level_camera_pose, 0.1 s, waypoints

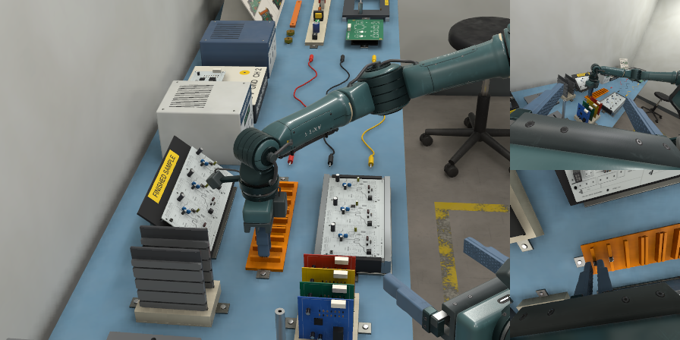R -28 838 1048, 2 100 0, 14 0 99, 10. L 178 560 649, -49 7 87, 87 0 49, 110. Base. Camera 881, -3 54 84, 100 5 0
R493710512502600500514500599010 L544640412451507587587500549110 B500500500

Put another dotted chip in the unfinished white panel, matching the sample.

R492712512502600499515500599013
